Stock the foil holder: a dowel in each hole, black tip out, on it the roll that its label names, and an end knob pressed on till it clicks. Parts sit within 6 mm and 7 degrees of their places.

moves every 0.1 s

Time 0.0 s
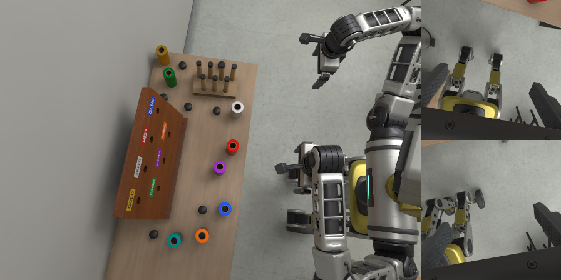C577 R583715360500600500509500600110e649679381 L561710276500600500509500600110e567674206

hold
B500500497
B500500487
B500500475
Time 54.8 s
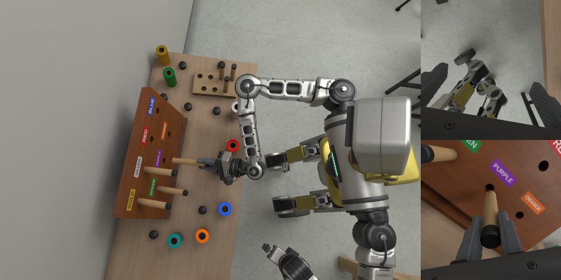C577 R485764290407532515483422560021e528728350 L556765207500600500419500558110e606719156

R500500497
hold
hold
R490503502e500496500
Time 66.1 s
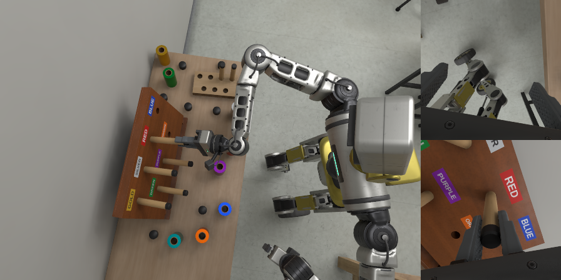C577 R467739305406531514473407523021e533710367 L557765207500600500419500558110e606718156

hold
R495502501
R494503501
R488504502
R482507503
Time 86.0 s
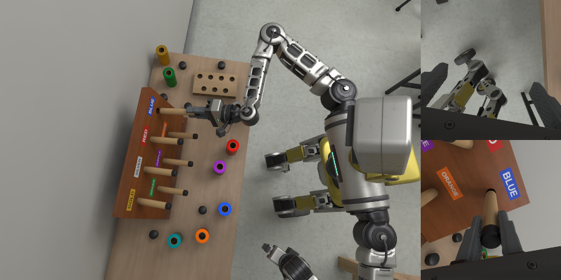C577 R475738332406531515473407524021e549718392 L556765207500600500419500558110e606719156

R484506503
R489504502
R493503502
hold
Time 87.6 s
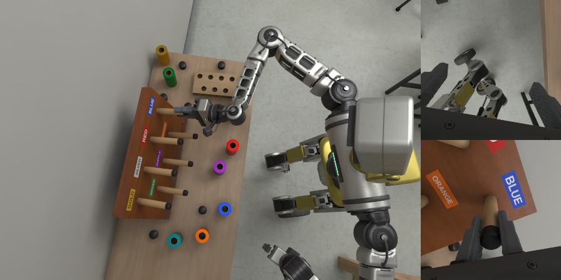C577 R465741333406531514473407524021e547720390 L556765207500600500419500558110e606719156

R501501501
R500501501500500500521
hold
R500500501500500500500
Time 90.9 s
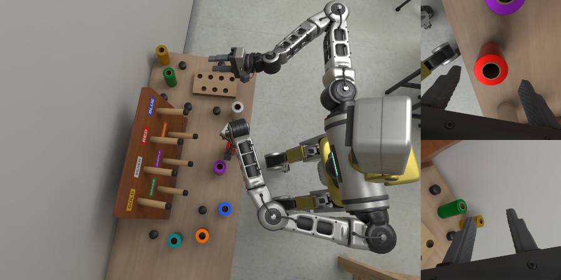C577 R496735378406530514473407524042e605718414 L519777312500600500419500558078e543725244

hold
L499506499
L500514500
L500525500
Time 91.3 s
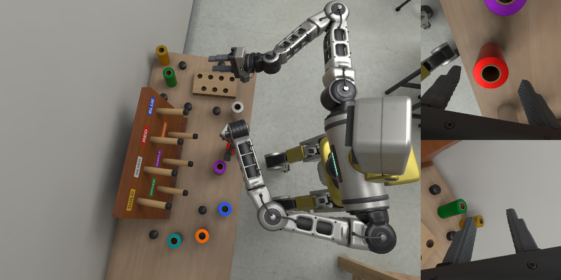C577 R496735378406530514473407524042e605718414 L519779311500600500419500558078e543726243

L500533500
L500533500
L500527500e502510503
L500518500
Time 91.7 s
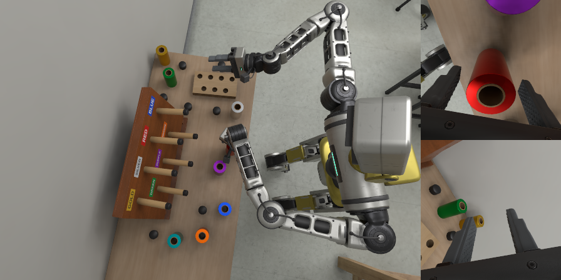C577 R496735378406530514473407524042e605718414 L519793311500600500419500558078e545733244

L500509500
L500504500
hold
hold
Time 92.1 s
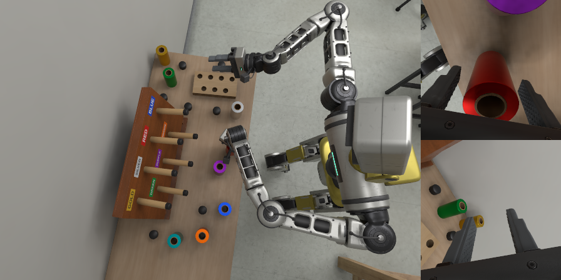C577 R496735378406530514473407524042e605718414 L519796311500600500419500558078e545734244

L500500500500500500469
hold
hold
hold
hold
L500499500500500500495
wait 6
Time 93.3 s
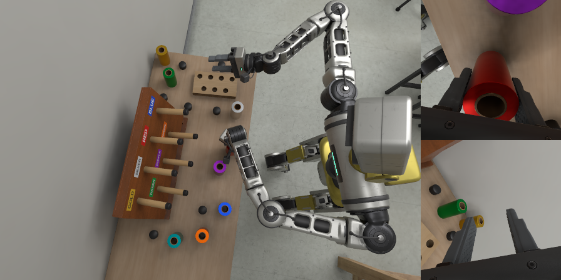C577 R496735378406530514473407524042e605718414 L519796311500600500419500558051e545734244

L500493500
L499487500
L498479499501499502500
L496472499501499505500
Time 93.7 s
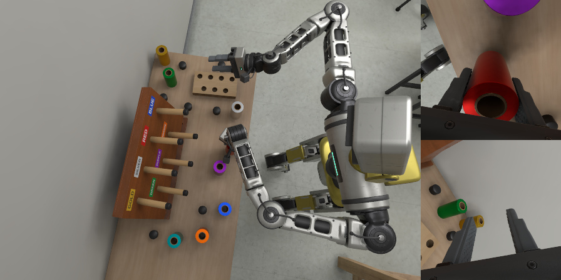C577 R496735378406530514473407524042e605718414 L519790311499600501418499558051e544731243

L492469498502499509500
L489471497504498512500
L486473496505497515500
L485474495505497517500e497484482
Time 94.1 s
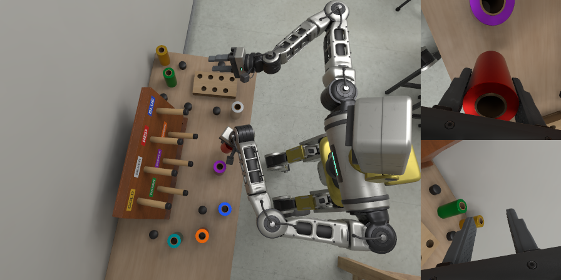C577 R496735378406530514473407524042e605718414 L514778310481598505418481555051e542725237

Re500502500 L485475496505497517500e498483484
L485475496505497517500e498484487
L485474496505497517500
L484473495505496517500
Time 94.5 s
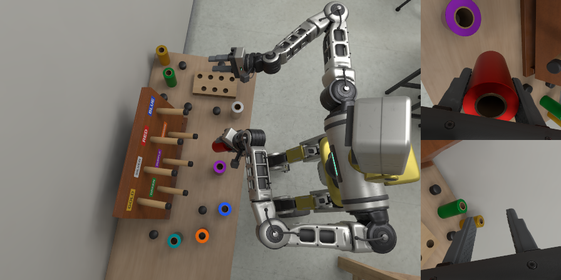C577 R496735378406531514473407524042e605719414 L507767308456589511424457549051e542718231

L485473495505496517500
L485473495505497517500
L485473495505497517500
L486473495505497517500
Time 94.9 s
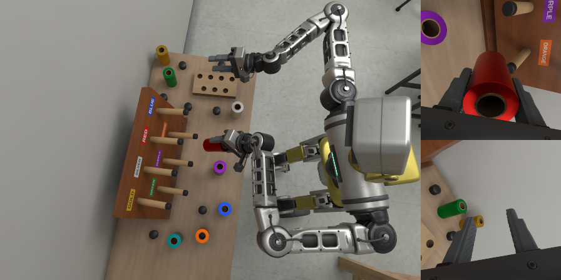C577 R496735378406530514473407524042e605719414 L501755306434574514436435541051e542714226

L486472495505497517500
L486472495505497517500e500503493
L487472495505497517500e500510494
Re500499500 L487473495505497517500e499514495
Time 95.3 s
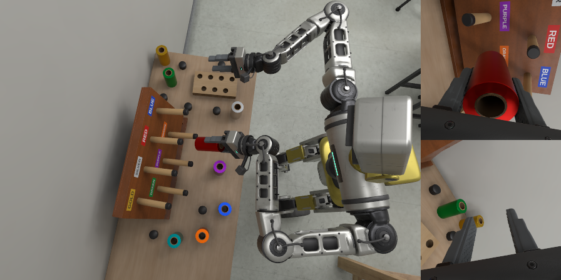C577 R496735378406530514473407524042e605719414 L495743304417553516454418533051e542715223

L488473495505497516500e499513496
L489475495504497514500e500511497
Re500499500 L492483497503498511500e500511499
L495489498502499507500e500508500
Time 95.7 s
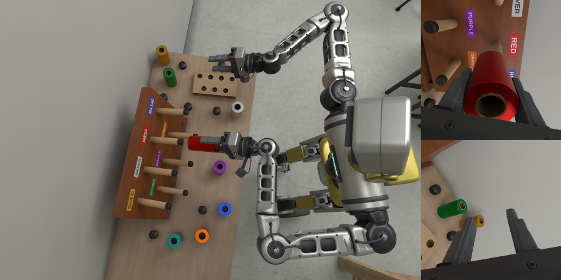C577 R496735378406531514473407524042e605719414 L490733302407534515470408526051e542720222

Re500499501 L498494499e501504500
L500498499500500501500
L500499500
hold
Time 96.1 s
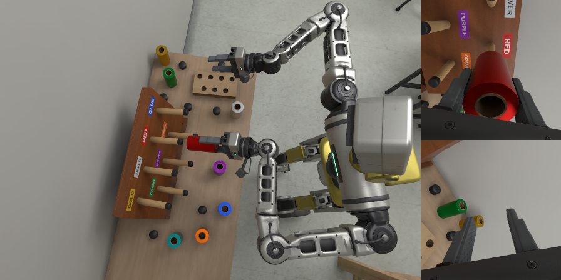C577 R496735378406530514473407524042e605718414 L489731301406531515473407525051e542721221

L499500501
L495502501e500507503
L489504502e501518504
L484506503e502521504
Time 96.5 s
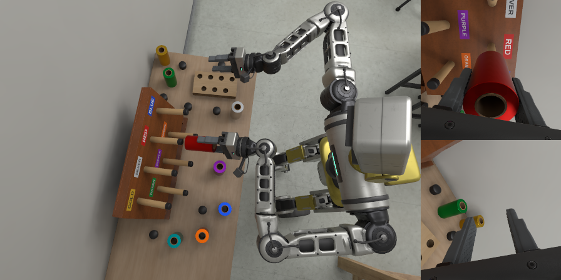C577 R496735378406531514473407524042e605719414 L488732302406532515473407525051e542725222

L484505503e502518506
L488504502e502515504
L492503501e501510503
hold
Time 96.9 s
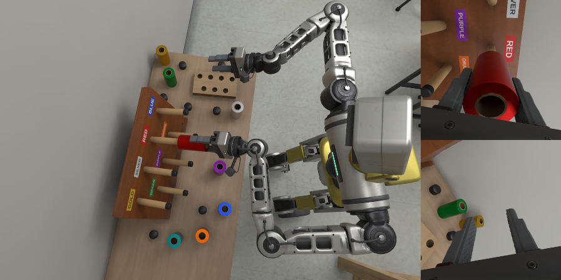C577 R496735378406530514473407524042e605719414 L481735303406532515473407525051e543731224

hold
L500499501
hold
L499500500
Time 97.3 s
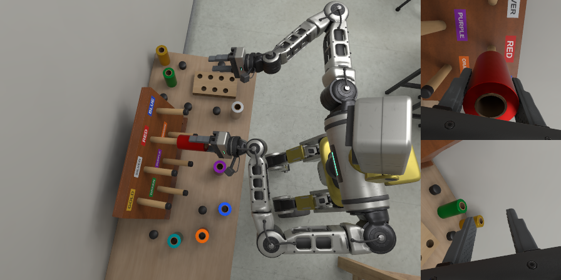C577 R496735378406530514473407524042e605719414 L481735303406531515473407525051e543731225

L491503501
L479506503
L466511506
L457514507e500500517
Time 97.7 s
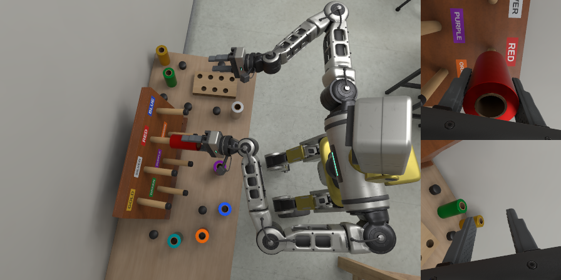C577 R496735378406530514473407524042e605719414 L472738304406532515473407525051e543732228

L456515507e500498520
L460513506e501498521
L473509504e501499516
L485504502
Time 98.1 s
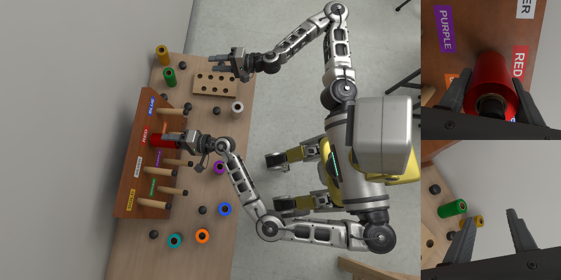C577 R496735378406531514473407524042e605719414 L455743307406531515473407525051e543731236

L494501501
L497501500500500500519
hold
hold
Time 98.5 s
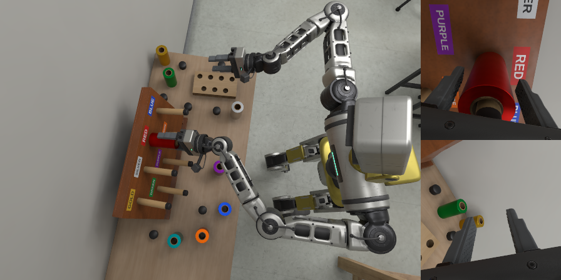C577 R496735378406530514473407524042e605719414 L454744307406531515473407525070e543731237

hold
hold
hold
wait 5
R500502493500500498536 L507498499
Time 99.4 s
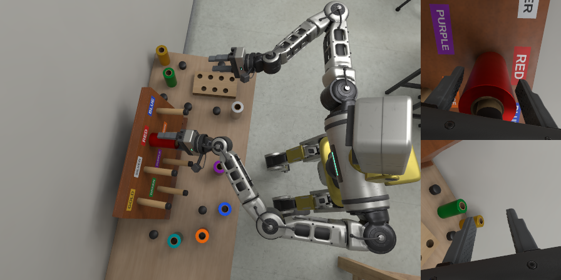C577 R496735377406531514473407524046e605719414 L454744307406531515473407525070e543732238

R501506484499500496500 L517495497
R502510471499500492500 L529491493
R503514460498500489500 L538490488e499500473
R504517452498500487500 L539494479
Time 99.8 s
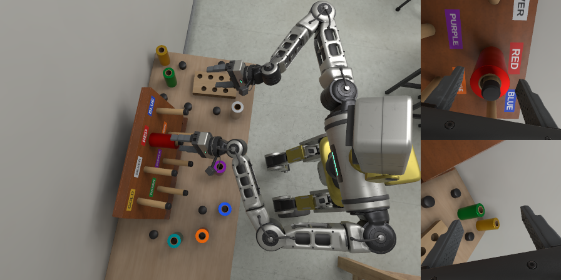C577 R497740363411543513461412526078e593718414 L468740303406531515474407525070e543732229

R504517449498500486500 L536499469
R504518448498500485500 L530505459e511522458
R504518448497501485500 L526509453e516524454
R504518448497501486500 L524512450e519516450
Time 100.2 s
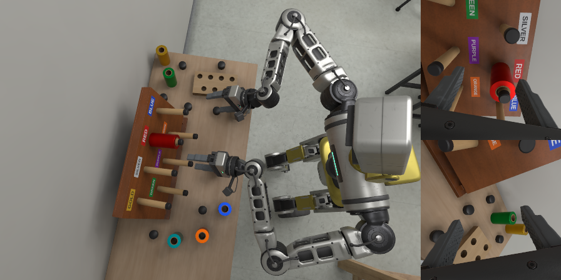C577 R499748341423562512443423529078e566717405 L481742285406531515473407525070e547740211

R505517447498500486500 L523512449e522509449
R505517447498500485500 L523512449e527507450
R505517447498500485500 L524511449e532504450
R506517448497500486500 L524512449e537501450
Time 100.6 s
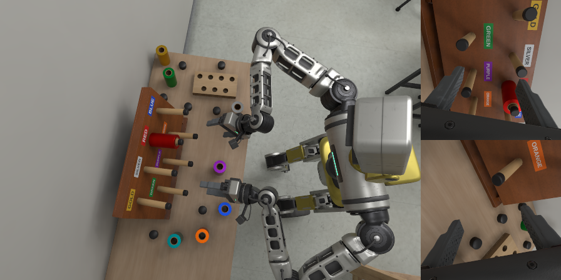C577 R502756318438578510428438531078e544716386 L492747263406531515473407525070e559743189

R506517448497500486500 L523512450e541499453
R506516447497500486500 L523512450e546495455
R506516447498499486500 L524512450e552490457
R506516448497499486500 L524512450e556486462
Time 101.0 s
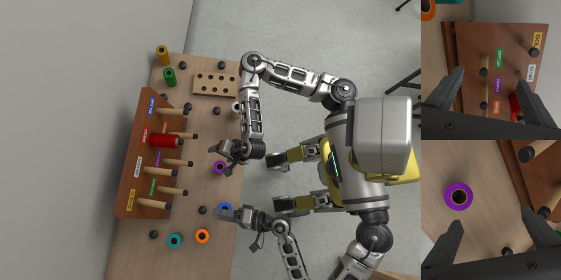C577 R505763295456590507416457533078e532718365 L502752241406531515473407525070e579740169

R506516448497500486500 L524511450e560481467
R505516448497500486500 L524511450e562475473
R506516448497500486500 L523511450
R506515448497500486500 L522511452
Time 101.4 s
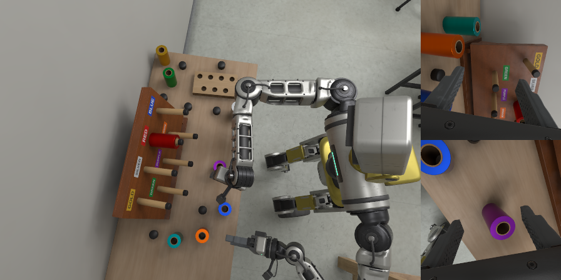C577 R507769275475597504410475535078e527722344 L512757222406531515473407525070e606730157

R505514450497500486500 L520510457
R504511463498500490500 L513507472
R502507478499500495500 L506503486
R501504485499500496500 L503501494
